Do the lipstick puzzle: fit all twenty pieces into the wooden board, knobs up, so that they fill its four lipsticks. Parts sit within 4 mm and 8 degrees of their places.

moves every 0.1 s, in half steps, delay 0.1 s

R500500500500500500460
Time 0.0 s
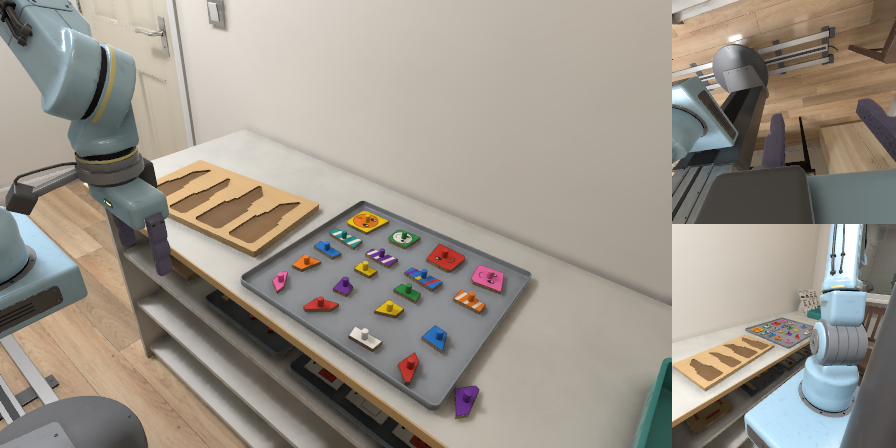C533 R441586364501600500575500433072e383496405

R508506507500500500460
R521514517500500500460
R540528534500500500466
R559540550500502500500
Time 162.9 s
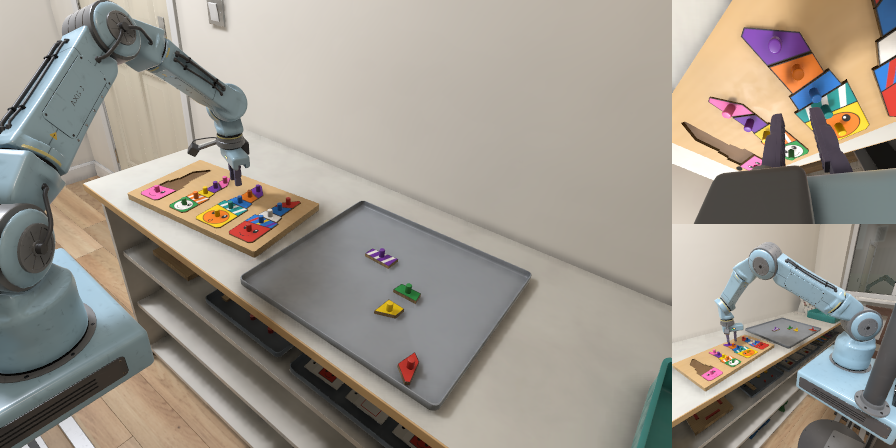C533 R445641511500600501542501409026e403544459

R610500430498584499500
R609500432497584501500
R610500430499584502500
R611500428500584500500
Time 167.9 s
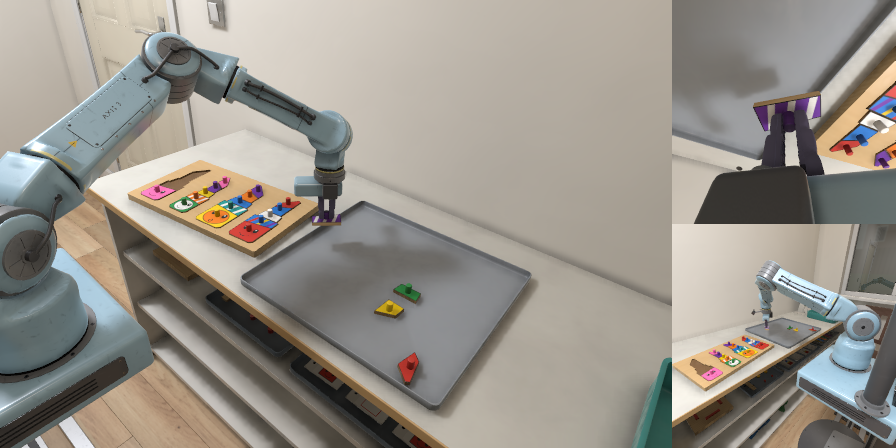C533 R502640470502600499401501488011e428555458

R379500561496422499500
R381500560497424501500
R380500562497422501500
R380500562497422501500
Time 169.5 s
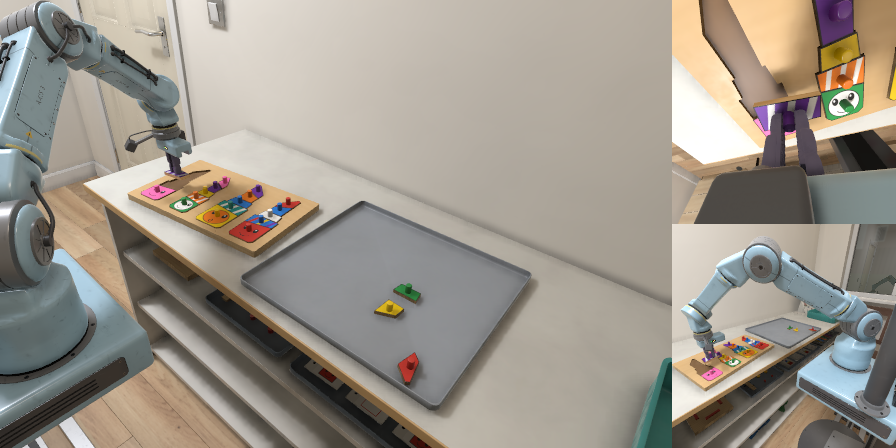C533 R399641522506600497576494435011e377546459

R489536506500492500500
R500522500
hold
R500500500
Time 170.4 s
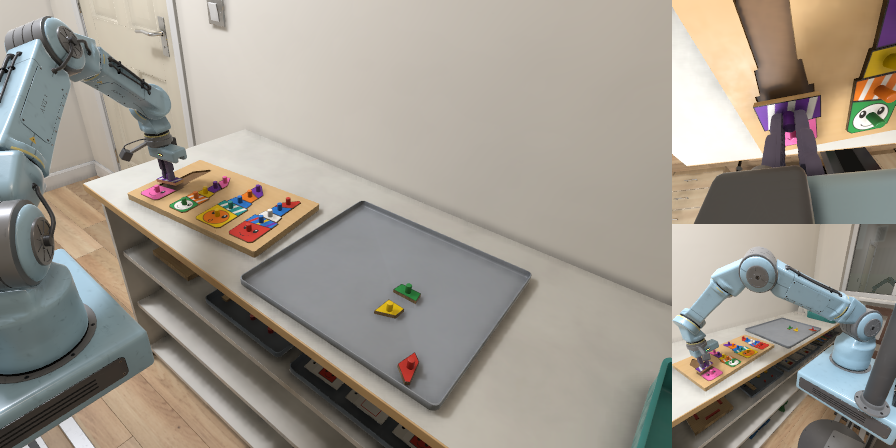C533 R394647525506600497583493445011e375551461

R502510501
R500510500
R500508500
R499504497
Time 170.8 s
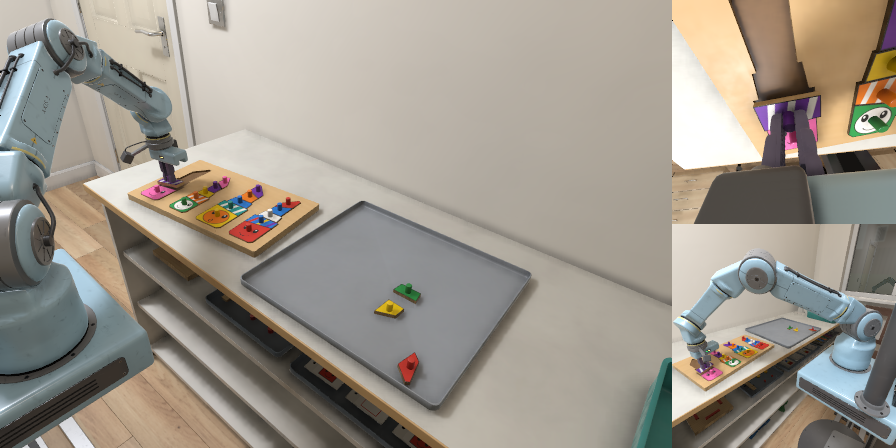C533 R394649525506600497583493445011e375552461

R499504497
R498504499
R498506499
R497504501
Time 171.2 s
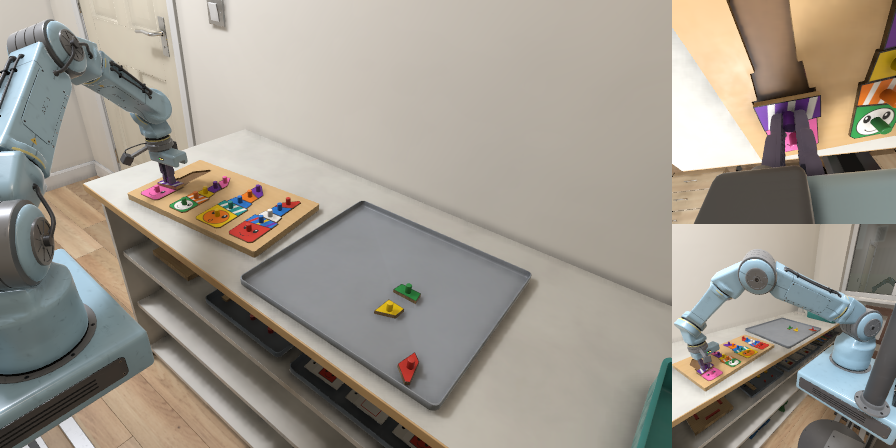C533 R394650525506600497583493445011e375553462

R497502503501498503500
R497506501503498508500
R501508498506500511500
R501508498505502509500
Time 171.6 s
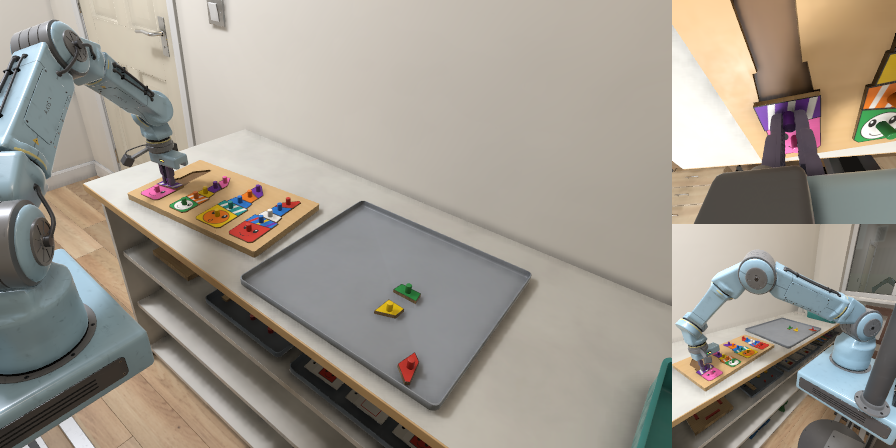C533 R394651525502600499584497445011e377553462

R500504500503500503500e500498500
hold
hold
hold
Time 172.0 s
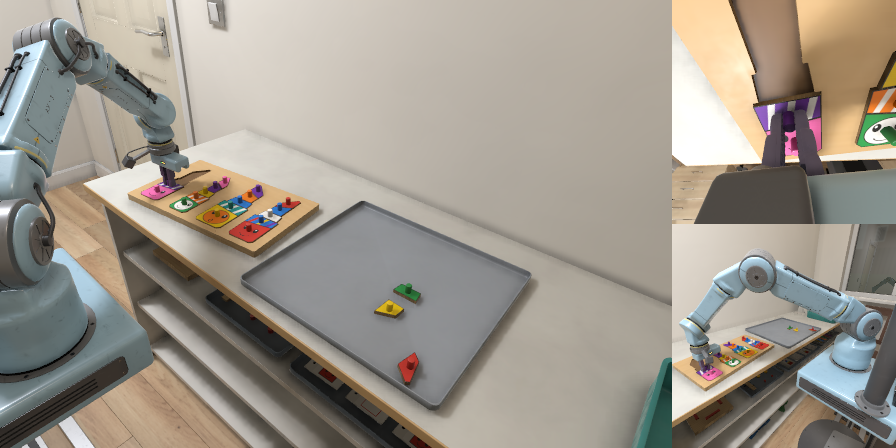C533 R394652525500600501584501445011e378552462

R497502501500500500515
hold
R497500501
hold
hold
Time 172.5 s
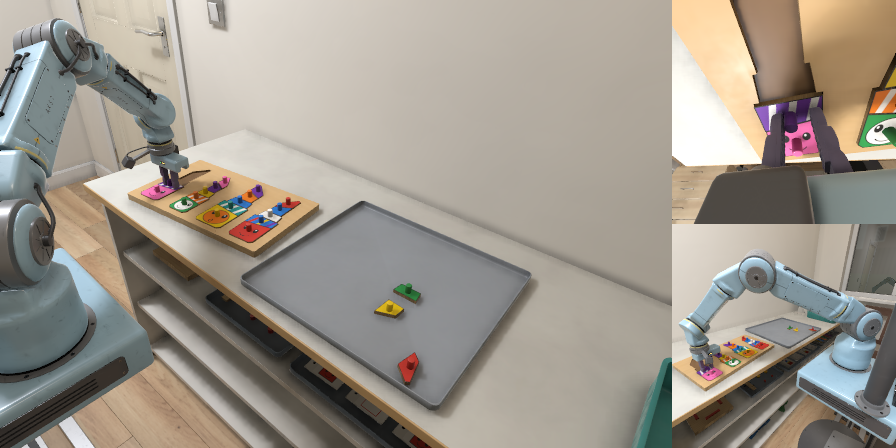C533 R393652525500600501584501445026e378552462

hold
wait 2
R497474501
R500448500
R529444481
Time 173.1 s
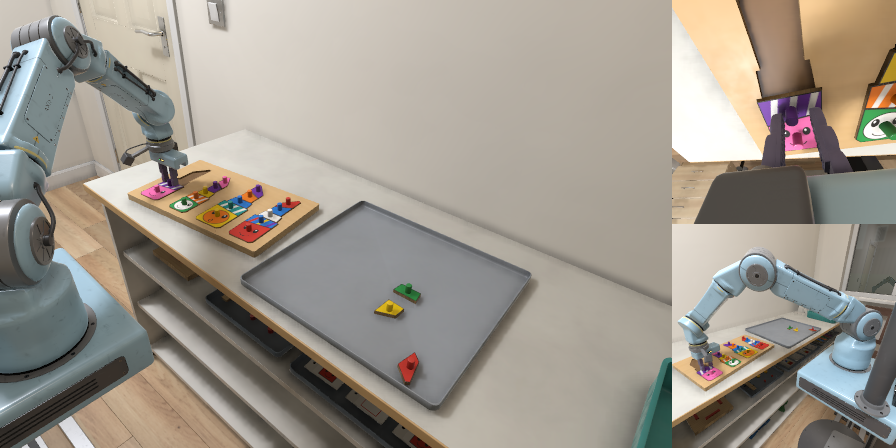C533 R393648525500600501584501445026e378551461

R563458461500502500500
R592476442
R605490432500502500500
R611498426
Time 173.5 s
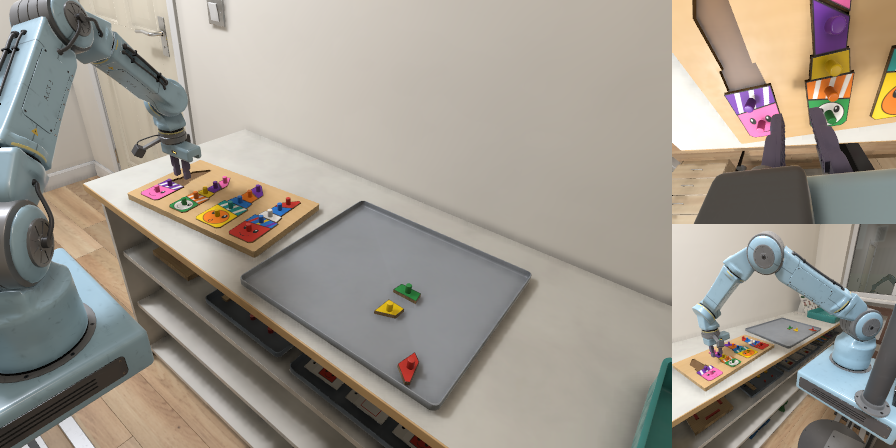C533 R408641516500600501583501445026e384540457

R611500428497502501500
R613500427e568476480
R611500428500502500500
R610500425
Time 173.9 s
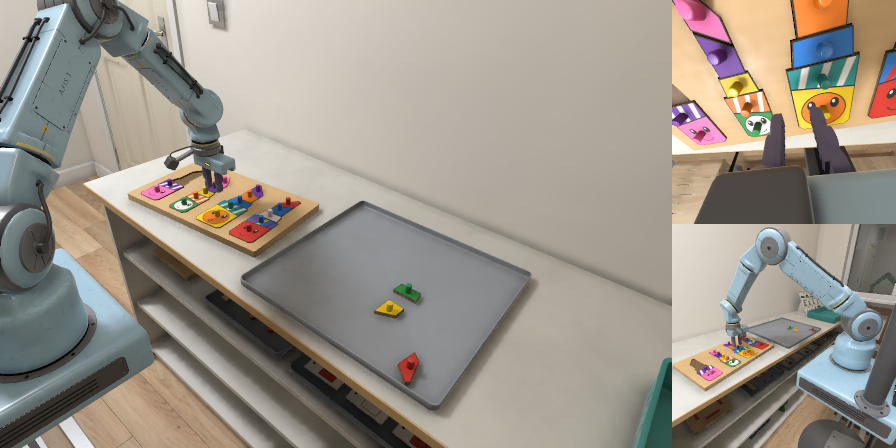C533 R432641500499600501582501443026e400533452

R612500424500504500500
R611500426
R611500428498502499500
R613498427498502499500
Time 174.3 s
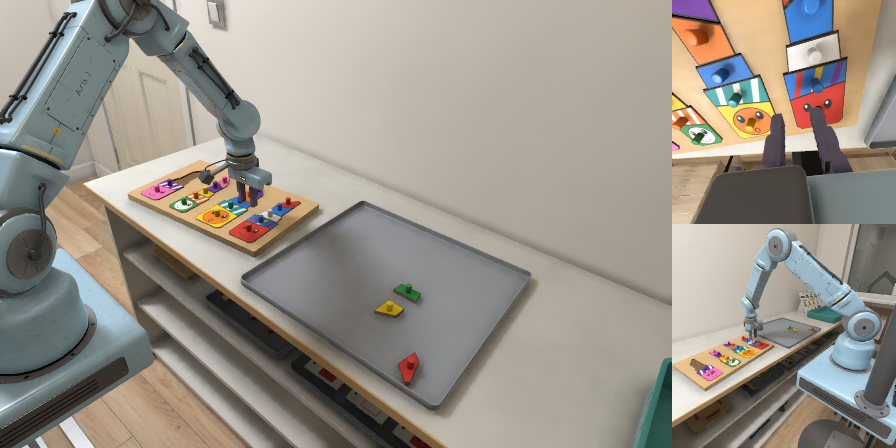C533 R457641483499600501581501442026e417529446

R611500426500502500500
R611500428500502500500e573506469
R613500429500502500500
R611500428
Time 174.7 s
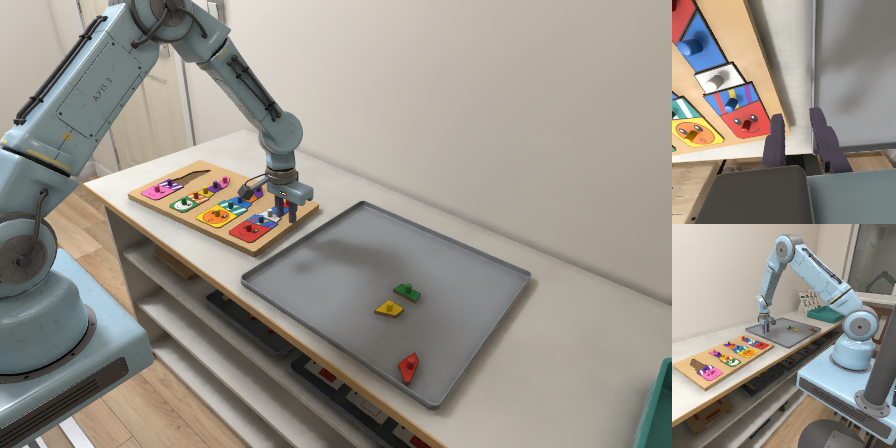C533 R481641467500600500581501441026e434529439

R610500425500502500500
R611500426500504500500
R611500428
R611500426
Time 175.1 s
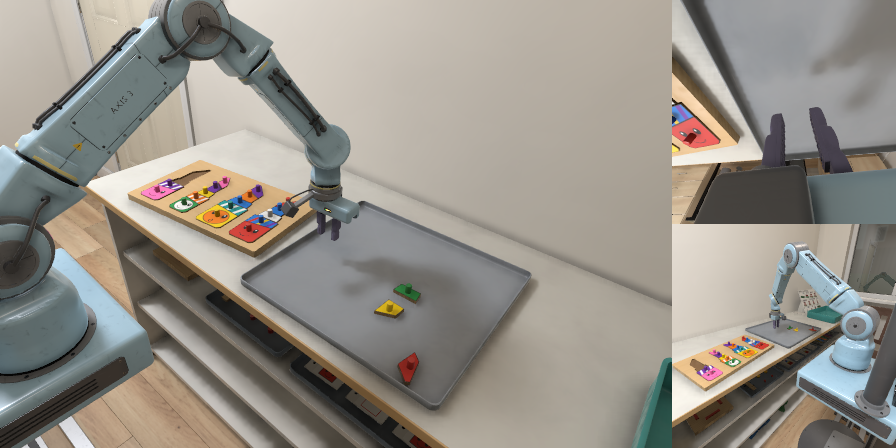C533 R505640451499600501579501439026e450532430

R611502428498502499500
R611502428e563542461
R608502429501502498500e561546460
R598510434501504498500
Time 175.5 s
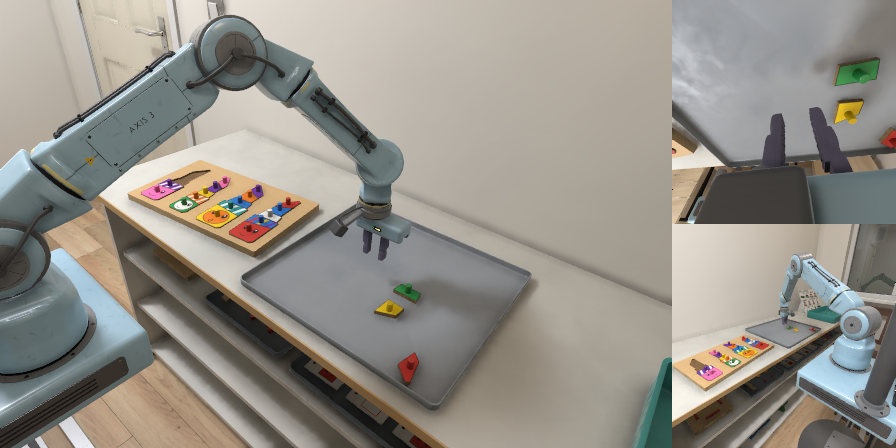C533 R530641435499600500579500438026e465540420

R580520446
R552530467
R526532484
R508522497
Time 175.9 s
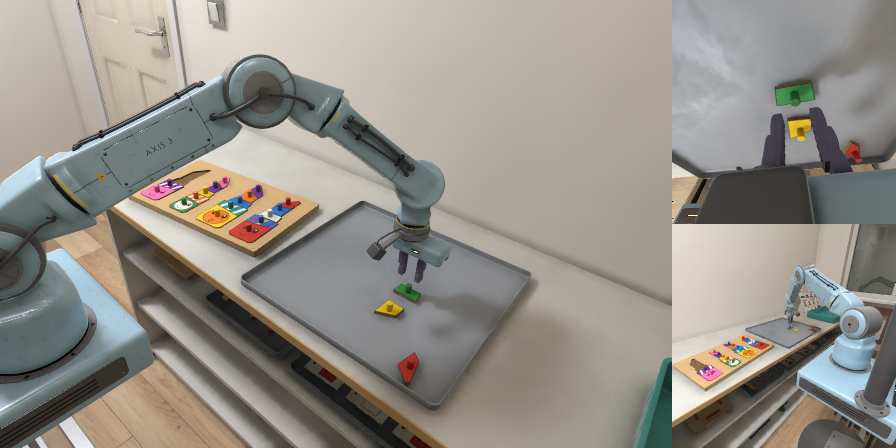C533 R545646425500600500578500437026e476551413

R503508499500502500500
hold
hold
R499508502
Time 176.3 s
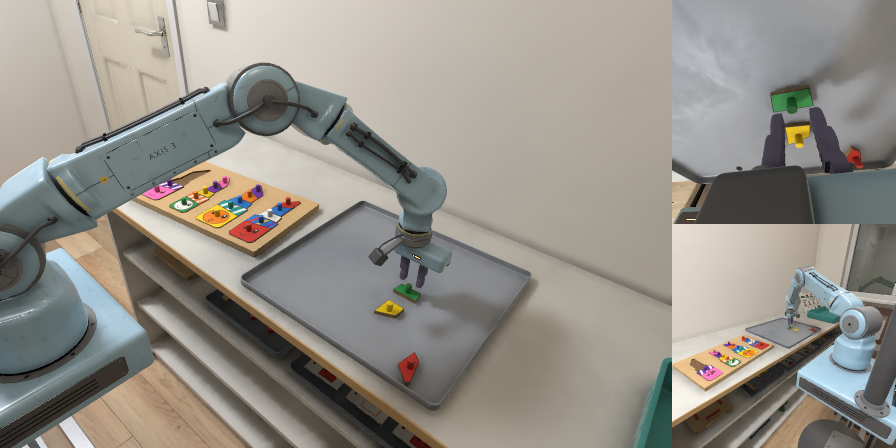C533 R545647425500600500577500436026e478554412

R499518502
R500526500
R499526497500500500495
R501522498
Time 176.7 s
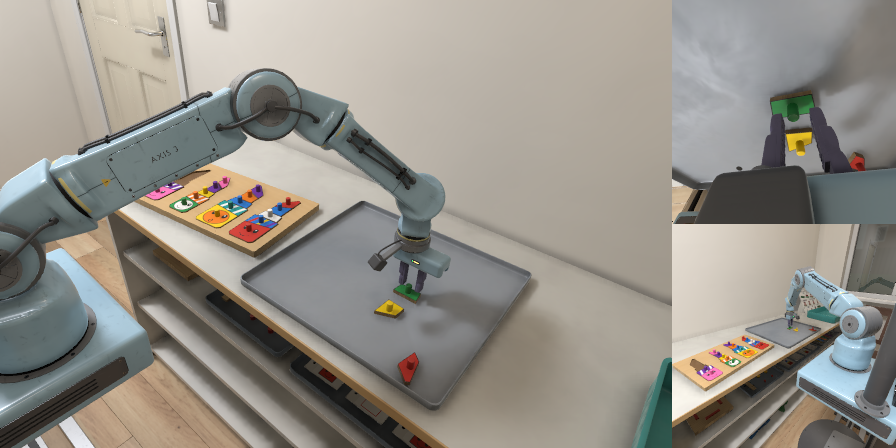C533 R545651425500600500577500436026e478555413

R503514497
R503506497
hold
R500500500500500500479
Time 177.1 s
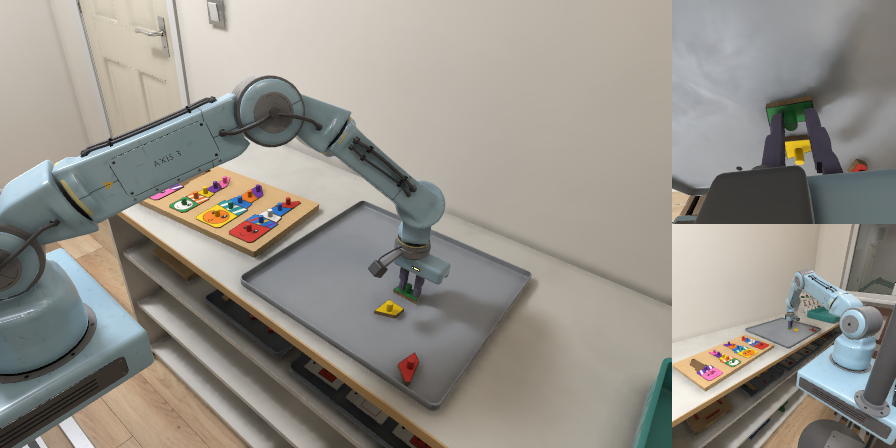C533 R546654424500600500577500436021e479558412

hold
hold
hold
hold
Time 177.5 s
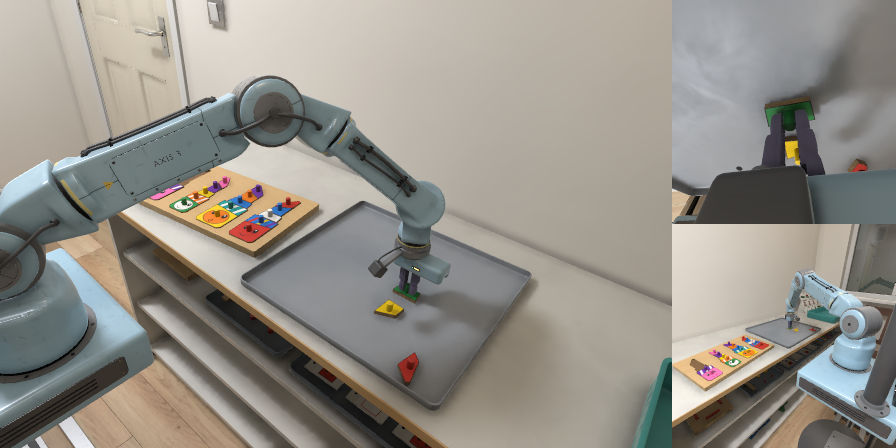C533 R546654424500600500577500436011e479558412

hold
hold
hold
R500478500
R499452504
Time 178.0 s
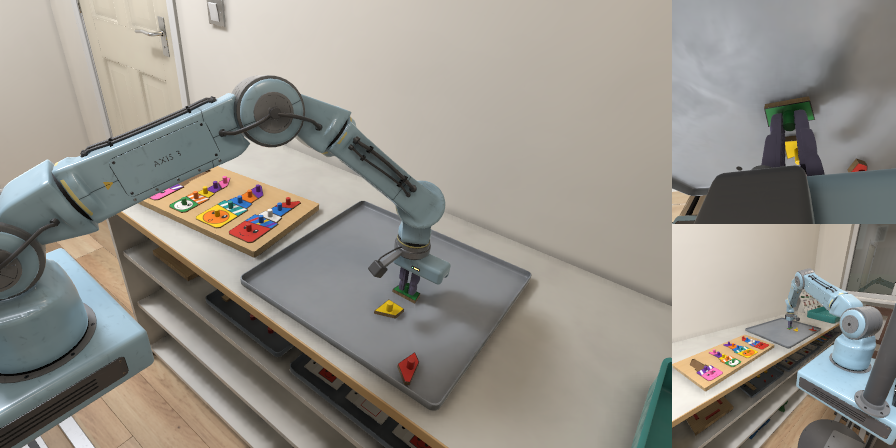C533 R546654424500600500577500436011e479558412

R483436515
R460440529500498500500
R431456548499498497500
R409476567499498497500
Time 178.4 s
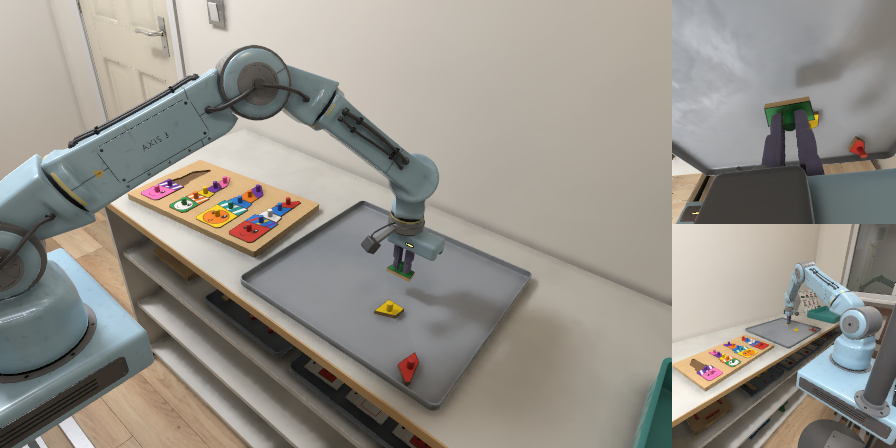C533 R540641429500600500578500437011e474548414

R396490577498498499500
R396498577498498499500e430464556
R397500575498498499500e429470553
R396500577498498499500e431474550
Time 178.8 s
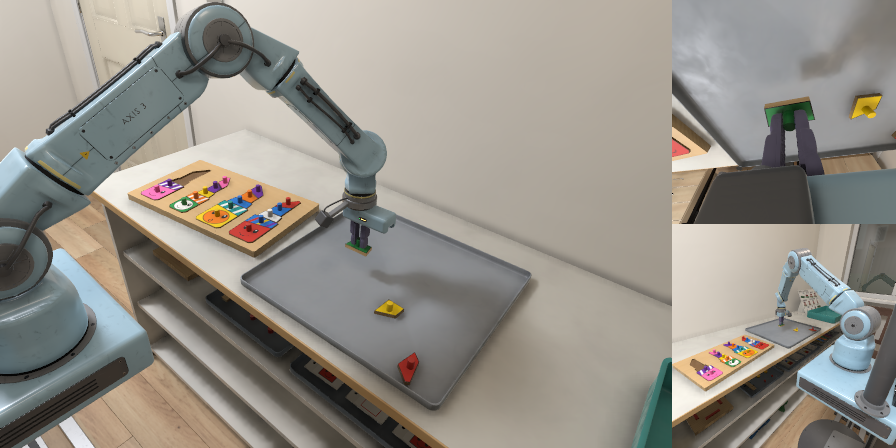C533 R518639445502600499578498438011e460537424

R397498575e428476546
R397500575500496500500
R397500575498496499500
R396500577
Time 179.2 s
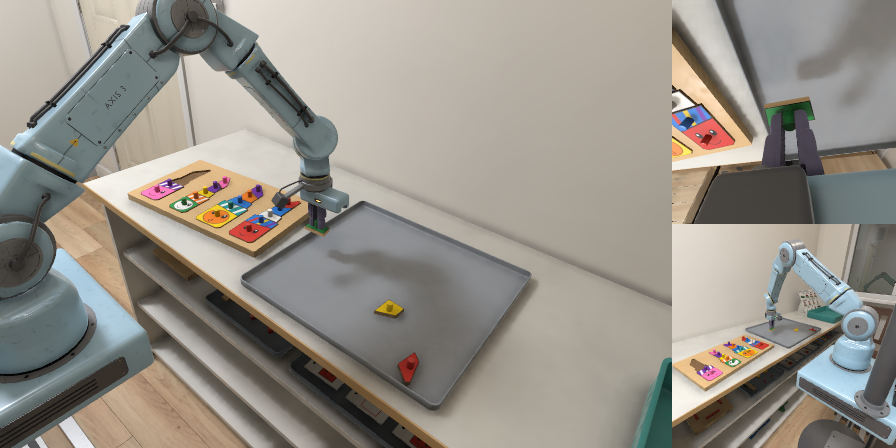C533 R495639462502600498580497440011e444532434

R396500577499498497500
R397500575
R396500577500498500500
R399500576500498500500
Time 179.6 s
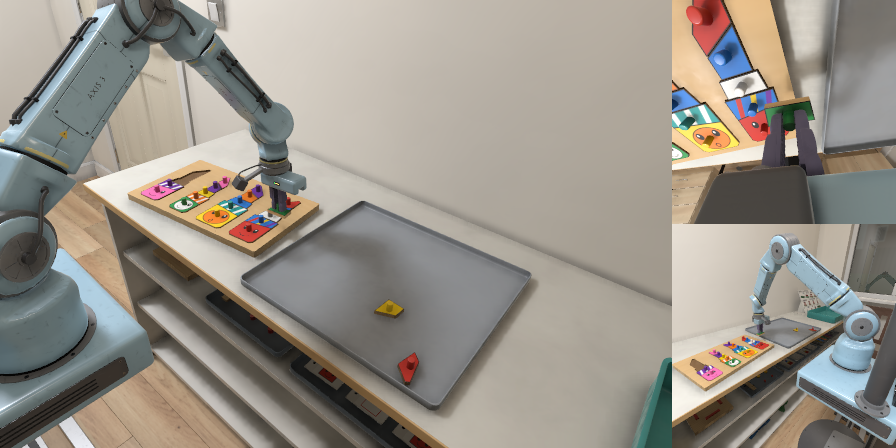C533 R472639478504600498580495441011e427530443

R396500577499496497500e417512536
R395500574e416516533
R395500574
R399500576500498500500
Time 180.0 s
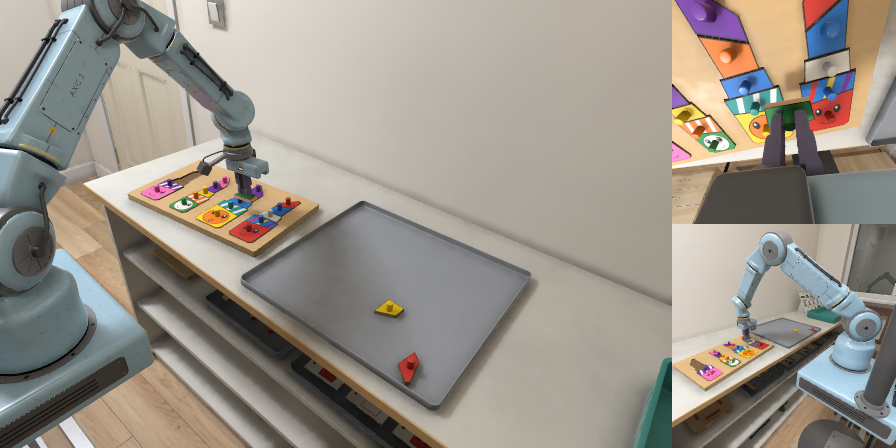C533 R449639495505600497581494442011e410533450

R396500577
R397502575499498497500
R397502575499498497500
R396502577498496499500
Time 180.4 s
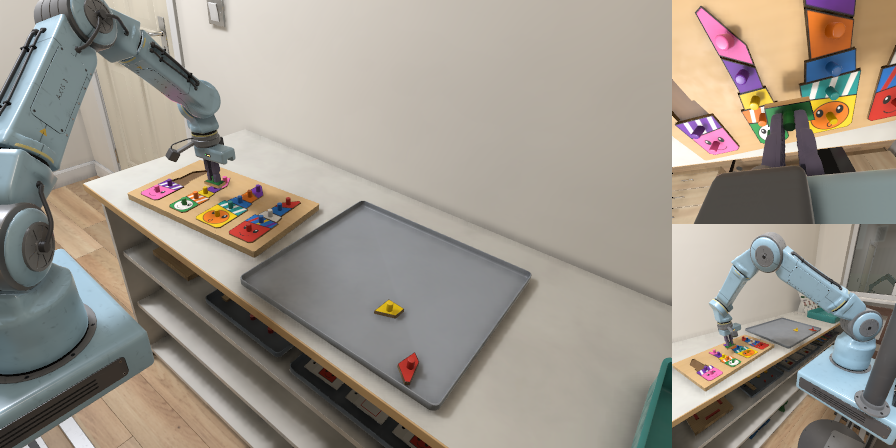C533 R427639512506600496582493443011e395538456

R397500575
R400504572501498498500
R418514560501498498500
R439524545
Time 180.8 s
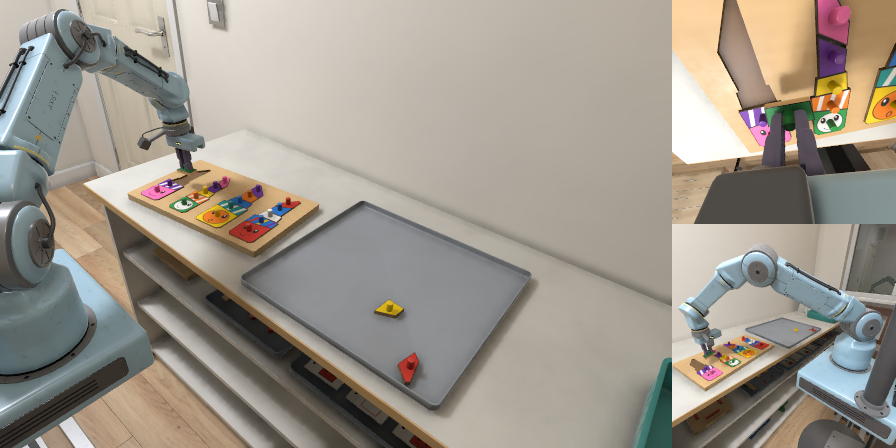C533 R405640527507600496583491445011e383548461

R466532525
R490534509e489530511
R502524501e493516506
hold
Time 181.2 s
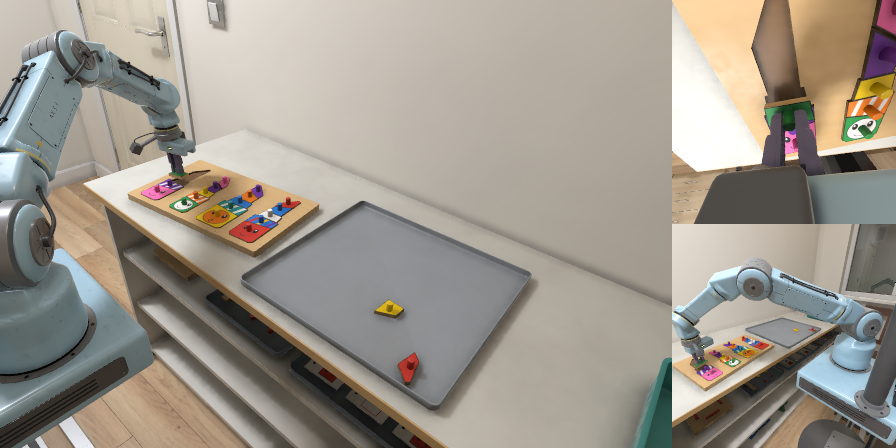C533 R399646532507600496583491445011e379558464

hold
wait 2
R500504500
R500508500
R500510500
